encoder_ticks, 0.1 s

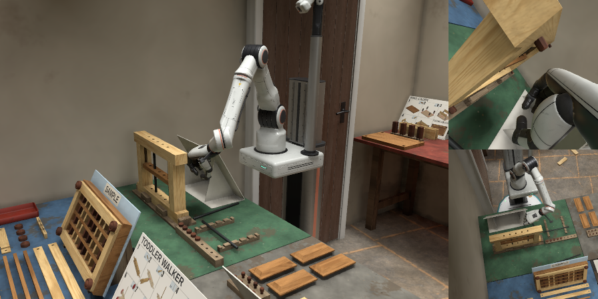R joints -26 27 118 157 -85 -28, 482 17 931, -20 -27 -94, 27 -94 21, 6, tips 25 47 155, 25 87 157, 9 62 105, -14 57 93, -30 55 85. Torso joints 577. Base. Camera 1351 1583 1595, -52 -81 -29, -84 54 0
1750,2351,3386,3840,1076,1725,6,25,47,155,25,87,157,9,62,105,-14,57,93,-30,55,85,577,0,0,2048

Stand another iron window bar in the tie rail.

1733,2397,3384,3825,1166,1791,6,25,47,155,25,86,157,9,62,105,-14,57,93,-30,56,85,577,0,0,2048
